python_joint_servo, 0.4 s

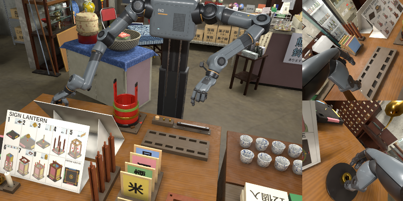R joints 24 46 -51 48 17 -47 103, 548 -570 54, 2 -4 -100, 38 -92 4, 48, tips 17 15 124, 26 79 125, 6 79 124, -13 40 67. L joints 38 87 -68 123 44 -31 44, 523 259 276, -1 0 -100, -91 42 0, 33, tips 17 -13 124, 27 -80 125, 6 -44 75, -13 -40 67. Torso joints 873. Base. Camera 1661 328 938, -82 -23 -51, -29 96 4
right.servo_j([0.410, 0.809, -0.889, 0.844, 0.296, -0.825, 1.799])
right.gripper.move(0.048)
right.move_thumb(0.017, 0.015, 0.124)
right.move_index(0.026, 0.079, 0.125)
right.move_middle(0.006, 0.079, 0.124)
right.move_ring(-0.013, 0.040, 0.067)
left.servo_j([0.664, 1.518, -1.193, 2.140, 0.776, -0.547, 0.770])
left.gripper.move(0.033)
left.move_thumb(0.017, -0.013, 0.124)
left.move_index(0.027, -0.080, 0.125)
left.move_middle(0.006, -0.044, 0.075)
left.move_ring(-0.013, -0.040, 0.067)
torso.move(0.873)
base.move(0.000, 0.000, 0.000)

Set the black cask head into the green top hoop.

right.servo_j([0.425, 0.742, -0.912, 0.735, 0.267, -0.769, 1.825])
left.servo_j([0.665, 1.517, -1.193, 2.138, 0.778, -0.547, 0.768])
left.move_thumb(0.016, -0.013, 0.124)
left.move_ring(-0.013, -0.040, 0.066)
